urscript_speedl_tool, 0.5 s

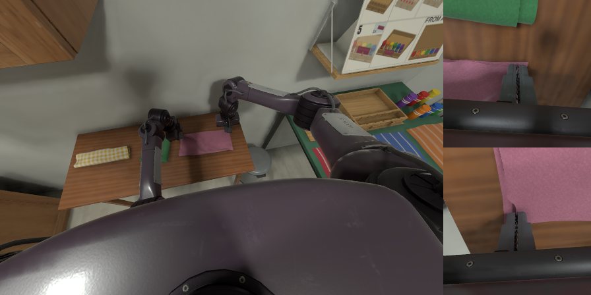R 27 675 448, -1 100 6, -99 0 -15, 2. L -218 675 406, 14 98 17, -15 -14 98, 2. Base. Head -12 63. Camera 1457, 0 89 45, 100 0 0

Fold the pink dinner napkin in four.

speedl(in_tool([-0.001, 0.000, 0.000, 0.00, -0.01, 0.00]), a=5) # right
rq_move(230) # right
speedl(in_tool([0.000, 0.000, 0.000, 0.00, 0.00, 0.01]), a=5) # left
rq_move(230) # left
set_base([0.000, 0.000, 0.000])
set_head([0.00, 0.00])
